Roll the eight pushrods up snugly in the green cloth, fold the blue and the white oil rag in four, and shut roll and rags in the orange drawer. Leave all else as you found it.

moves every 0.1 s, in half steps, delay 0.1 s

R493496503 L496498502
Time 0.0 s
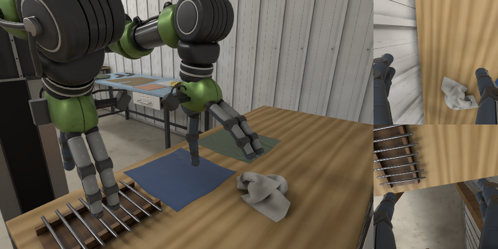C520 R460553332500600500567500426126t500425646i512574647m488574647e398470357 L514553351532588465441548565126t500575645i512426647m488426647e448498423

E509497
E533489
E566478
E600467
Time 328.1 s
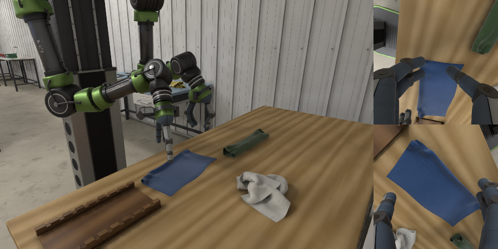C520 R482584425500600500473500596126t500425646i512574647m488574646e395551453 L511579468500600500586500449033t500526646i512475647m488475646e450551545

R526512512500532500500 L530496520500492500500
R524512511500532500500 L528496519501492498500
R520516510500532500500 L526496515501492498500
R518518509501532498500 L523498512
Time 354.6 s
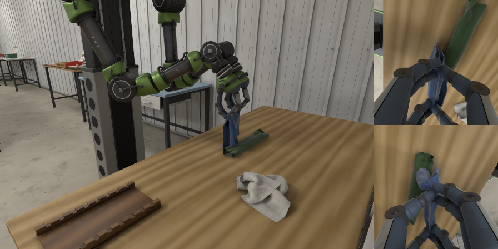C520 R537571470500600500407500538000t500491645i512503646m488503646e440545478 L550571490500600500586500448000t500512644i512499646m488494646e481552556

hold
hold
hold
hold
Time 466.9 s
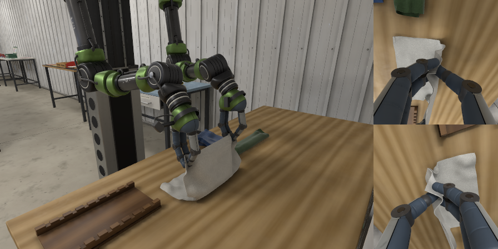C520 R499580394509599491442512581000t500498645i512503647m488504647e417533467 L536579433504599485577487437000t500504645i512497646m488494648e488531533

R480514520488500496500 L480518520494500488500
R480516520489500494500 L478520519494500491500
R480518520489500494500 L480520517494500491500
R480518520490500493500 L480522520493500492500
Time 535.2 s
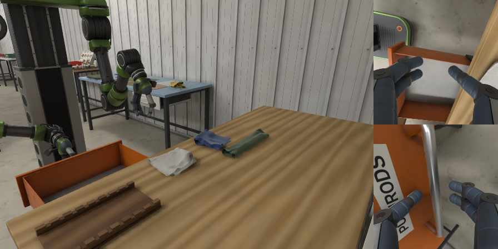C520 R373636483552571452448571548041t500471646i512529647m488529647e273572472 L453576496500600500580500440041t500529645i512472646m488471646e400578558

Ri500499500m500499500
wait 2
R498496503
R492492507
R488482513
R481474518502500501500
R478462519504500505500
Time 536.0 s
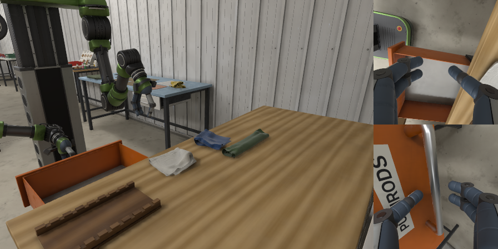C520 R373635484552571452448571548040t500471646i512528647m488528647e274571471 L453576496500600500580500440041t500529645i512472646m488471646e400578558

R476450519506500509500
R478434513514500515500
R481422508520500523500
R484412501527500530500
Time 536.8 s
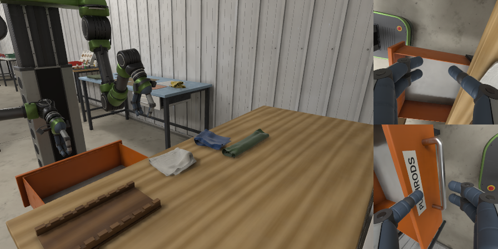C520 R367616487536587465437550559040t500471646i512528647m488528647e263566472 L453576496500600500580500440041t500529645i512472646m488471646e400578558

R559398439528500526500
R570400430525498524500
R576406422522498524500
R583418420519498522500
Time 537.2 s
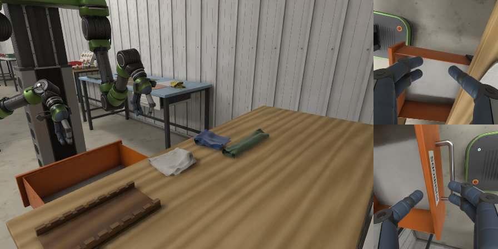C520 R374599478519597482430526567040t500471646i512528647m488528647e269574497 L453576496500600500580500440041t500529645i512472646m488471646e400578558

R587428418517498520500
R593440417515498516500
R595446417512498514500
R595454421509498512500
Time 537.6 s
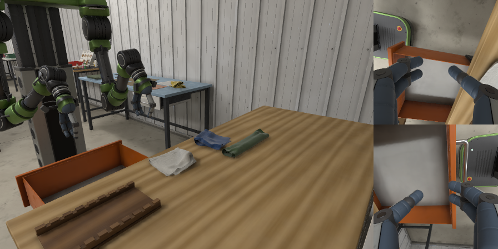C520 R388587465507599493428510568040t500471646i512528647m488528647e303582500 L453577496500600500580500440041t500529645i512472646m488471646e400578558

R586460429508500509500
R569468445507500508500
R549478462
R527486478503500502500
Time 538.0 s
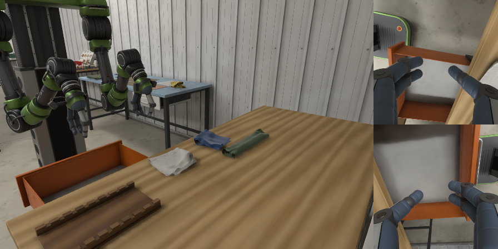C520 R403581454501600499427502568040t500471646i512528647m488528647e327580491 L453577496500600500580500440041t500529645i512472646m488471646e400578558

hold
hold
hold
hold
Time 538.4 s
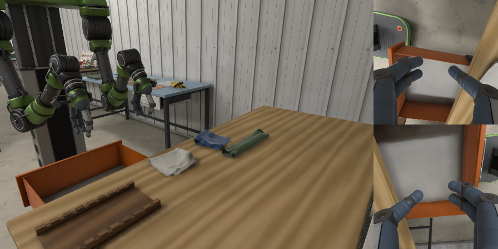C520 R406579451500600500427500568040t500471646i512528647m488528647e332578488 L453576496500600500580500440041t500529645i512472646m488471646e400578558

B502504500
B507513500
B514526499
R506500505499500502500 B521538499
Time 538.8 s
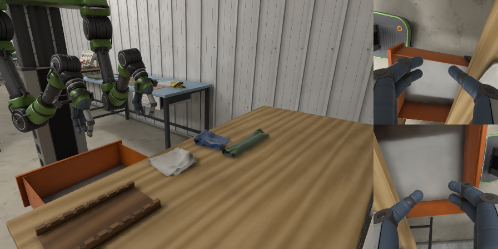C520 R408579451501600500427500568040t500471646i512528647m488528647e335578489 L454576496500600500580500440041t500529645i512472646m488471646e402578558

B526547499
R508500506 B528551499
B528551499
B525546499
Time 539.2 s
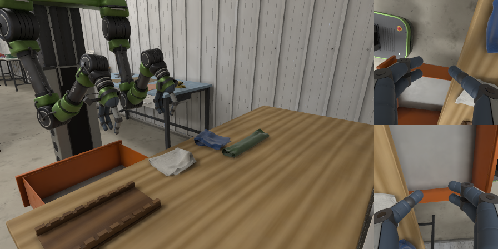C520 R432579459500600500427500568040t500471646i512528647m488528647e355578496 L479577504499600500580500439041t500529645i512472646m488471646e423578565

B521538499
L491496498 B514527500
B507514500
hold
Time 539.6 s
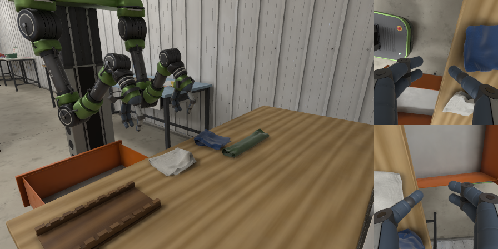C520 R448579465499600500427500569040t500471646i512528647m488528647e373579502 L495577509499600500579500439041t500529645i512472646m488471646e441578571

hold
hold
hold
hold
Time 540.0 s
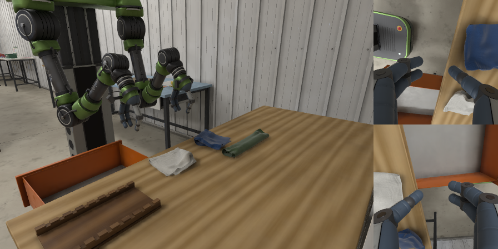C520 R447579464500600500427500569040t500471646i512528647m488528647e373579502 L493576509500600500579500439041t500529645i512472646m488471646e442578571

hold
hold
hold
hold
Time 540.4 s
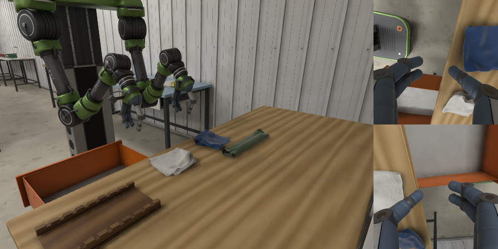C520 R448579464500600500427500569040t500471646i512528647m488528647e374578502 L495577509500600500579500439041t500529645i512472646m488471646e442578571

hold
hold
R502500501t500501500i500499500m500499500 Lt500499500
R511500506500498500500t500505500i500495500m500495500 L503500502t500495500i500505500m500505500
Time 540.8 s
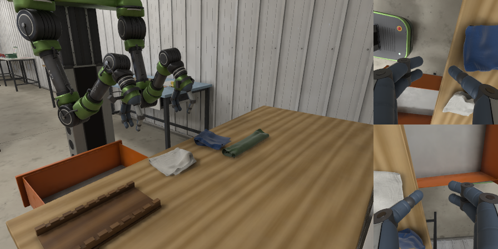C520 R448579464500600500427500569040t500471646i512528647m488528647e374578502 L494576509500600500579500439041t500529645i512472646m488471646e442578571

R523500512500496500500 L508500503500498500500
R550500523500492500500t500505500i500495500m500495500 L518502506t500495500
R576502532500488500500t500505500i500495500m500495500 L528502509500496500500t500495500i500505500m500505500
R602504541500484500500t500507498i500494499m500495499 L539504511500494500500t500499500i500500501m500500501
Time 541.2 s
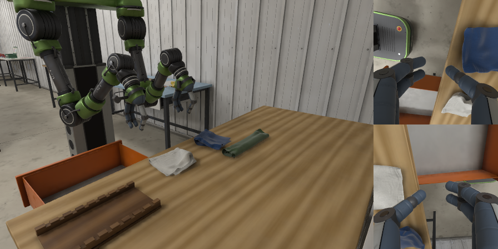C520 R453579466500600500425500567030t500476646i512523647m488523647e376578502 L496577509500600500580500440031t500524645i512476646m488476646e442578571

R614506548500480500500t500502500i500497500m500497500 L543506512500494500500t500493498i500505499m500505499
R622506551500480500500t500506498i500495499m500495499 L548506513500494500500t500499500i500502500m500503500
R623506552500478497500t500499501i500501500m500500501 L548508513500494500500t500494499i500505499m500505499
R625510550500478497500 L550510510500494497500t500502501i500501500m500501500
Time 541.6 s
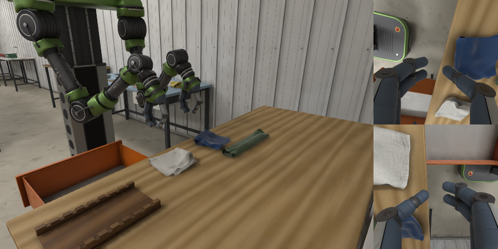C520 R469580472499600500420499560022t500480645i512519646m488519646e387574502 L503578511499600500582501442023t500520644i512479646m488479646e445577571

R624514548500478497500t500497501 L551518505500492497500
R622522544499476494500m500501500 L552528497498492496500
R620530540499474494500 L556540489498492496500
R612538534498474493500 L553550482496492495500
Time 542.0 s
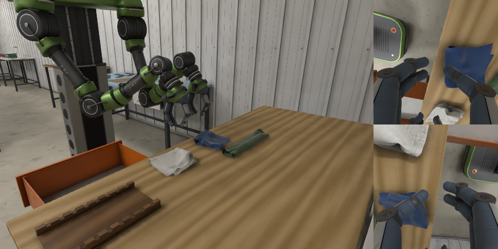C520 R491583481500600499412500548024t500479645i512520646m488520647e399568503 L512581512500600500584500446023t500521645i512481646m488481646e448577571

R598542528498476493500 L547554480496494495500
R576544522499482492500 L533554482496494495500
R552544517499488494500 L521548486496496495500
R530536510499494494500 L507538490
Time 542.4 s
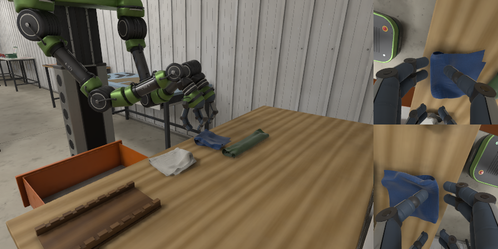C520 R507590485503600498407503536024t500479645i512520646m488520647e407562504 L520590509502600498586497449024t500521645i512481646m488481646e449577571

R515526506 L500526493
L498512496500500497500
hold
hold
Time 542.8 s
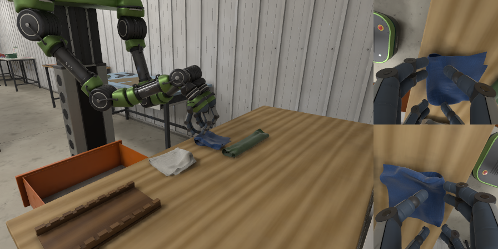C520 R511594486504600498406505535024t500479645i512520646m488520647e409561505 L521594507504600497586495450024t500521645i512481646m488481646e447577572

L497500500
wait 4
R494498498 L496498499
R494496498
hold
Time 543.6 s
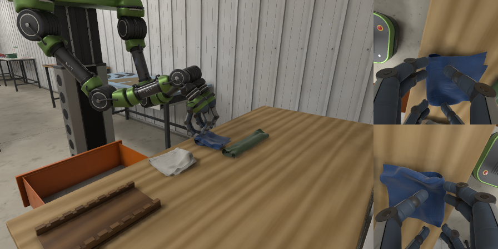C520 R511595486504600498406505535024t500479645i512520646m488520647e408561505 L521595507504600497586495450024t500521645i512481646m488481646e447577572

hold
hold
R497502500t500498500i500502500m500502500 L496502499t500502500i500497500m500497500
R496508502 L496506499
R493516502 L494514501
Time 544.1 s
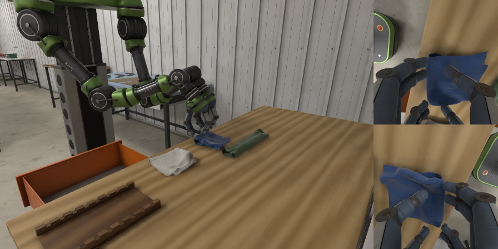C520 R510594486505600498406505535025t500479645i512521646m488520647e408561505 L521595507504600497586495450024t500522645i512480646m488480646e447577572

R493522502 L494522501
R493526502 L494526501
R493526502 L494526501
R494526501 L494524501
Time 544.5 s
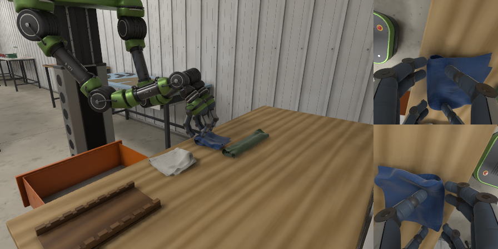C520 R510598486504600498406505535028t500477645i512522646m488522647e407562505 L520598507504600497586495450028t500523645i512478646m488478646e446578573

R496522499 L496522499
R497518500 L497518500
R497514500 L497514500
R497510500 L497512500
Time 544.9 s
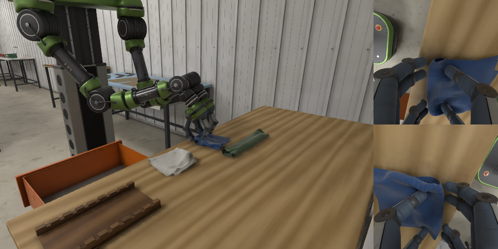C520 R509602486504600498406505535028t500477645i512522646m488522647e406563505 L520602507504600497586495450028t500523645i512478646m488478646e445578574

R497508500 L497508500
R497506500 L497506500
R497504500 L497504500
hold
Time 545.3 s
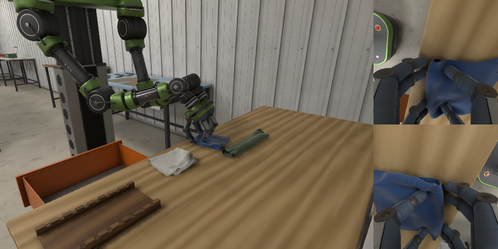C520 R509603487504600498406505535028t500477645i512522646m488522647e406563505 L520604507504600497586495450028t500523645i512478646m488478646e444579575

hold
R501502498t500504500i500496500m500495500 L501502498t500497500i500503500m500503500
R502502497t500505500 L504502498t500496500i500504500m500504500
R505502496i500496500m500495500 L505502496500500503500t500496500
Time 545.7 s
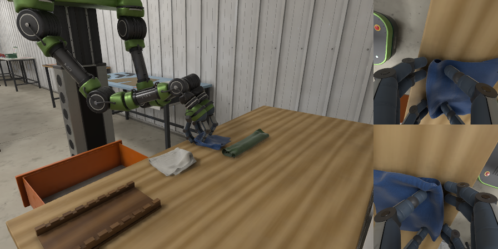C520 R509604487505600498406505535027t500477645i512522646m488521647e406563505 L520604507505600497586494450028t500523645i512478646m488478646e444579575

R505502496t500505500i500495500m500495500 L505502496t500496500i500504500m500504500
R505502496500500503500t500505500m500495500 L504502498t500496500i500504500m500504500
R505502496t500504500i500495500m500495500 L504502498503500502500i500504500m500504500
R502502497t500504500i500495500m500494500 L504502498t500497500i500504500m500504500
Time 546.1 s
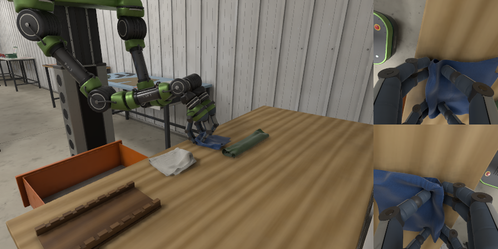C520 R511604486504600498406505535014t500484645i512516646m488514647e407562505 L521604507504600497586495450017t500517645i512483646m488483646e445578574

R502502497t500504500i500495500m500494500 Lt500497500i500504500m500504500
Rt500504500i500495500m500494499 L501502498t500497501i500504500m500504500
Rt500504500i500495500m500494499 Lt500497501i500504500m500504500
Rt500505500i500495500m500493499 L500504500t500497501i500504500m500505500
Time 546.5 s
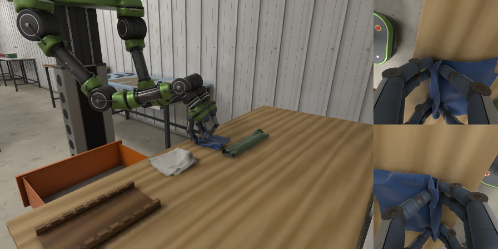C520 R512604486504600498406504535007t500487645i512512647m488510647e408561505 L522604506503600498586496450010t500514645i512488646m488487647e446578573

Rt500499500i500494499 Lt500496500i500504500m500505500
Rt500499500i500493499m500493499 Lt500495500i500505500m500506500
Ri500493499m500492498 Lt500499500i500505500m500506500
Ri500493500m500492499 Li500506500m500507499
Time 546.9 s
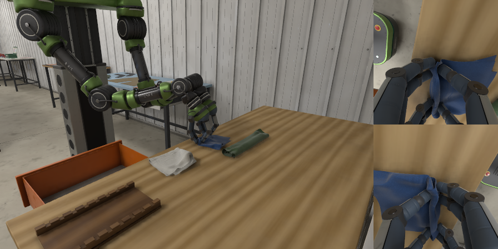C520 R511603486504600498406504535005t500486646i512509647m488508648e408561505 L522603506504600498586496450006t500512646i512490647m488489647e446578573

Ri500493499 Li500506500m500508499
Rt500507498i500493497m500493497 Li500507499m500508498
Rt500520491i500484491m500484491 Li500507499m500508499
Rt500530483i500477486m500476485 Lt500487495i500511495m500511495
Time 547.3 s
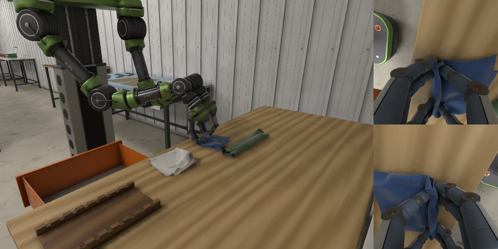C520 R511603486504600498406504535004t500485646i512505648m488505648e408561505 L522603506504600498586496450003t500513646i512494648m488493648e446578573

Rt500531481i500475484m500474484 Lt500476487i500519489m500520489
Ri500474485 Lt500467480i500525484m500526484
hold
Lt500471483
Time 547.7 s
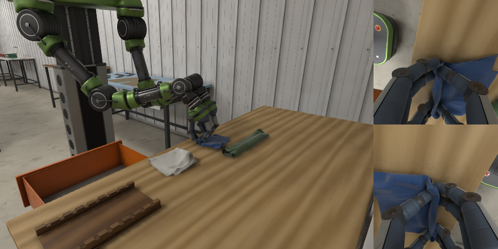C520 R512604486504600498406504535000t500488645i512505647m488504647e408561505 L522604506503600498586496450000t500510644i512497646m488496647e446578573

Li500523486
L497504500
R498500499 L497502500
R498496499 L497498500
R498490499 L497494500
R500486497 L500488500
R500480497 L500482500
R500474497 L500474500
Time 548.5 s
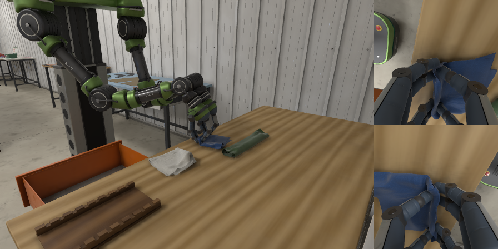C520 R512602485503600498406504535000t500488645i512505647m488504647e408561505 L522603506503600498586496449000t500509644i512497646m488496647e447577572

R501466498 L500468500
R501462498 L501462498498498499500
R501458498500502500500 L504458498
R502458497500502497500 L504456498498498499500
